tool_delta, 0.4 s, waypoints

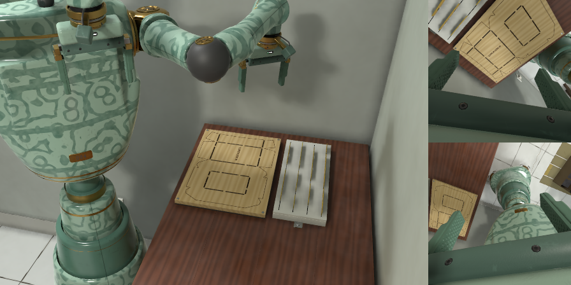R -226 447 810, 0 100 0, -93 0 -37, 110. L 131 638 1138, -4 100 1, -93 -4 -36, 110. Base. Camera 961, 0 59 80, 100 0 0

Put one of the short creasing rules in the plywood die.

R500500500500500500500 L488490514505503472500 B500500500
